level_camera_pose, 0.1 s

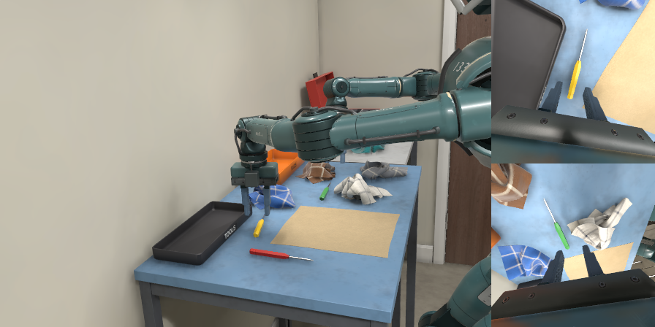R 235 391 1338, -9 96 -27, 91 -3 -41, 36. L -2 444 1109, 0 100 0, 98 0 -21, 40. Base. Camera 499, -2 28 96, 100 7 0
R559598585491596473591497459036 L499611527500600500598500479040 B500500500

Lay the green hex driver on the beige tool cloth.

R555597582496598481593497462036
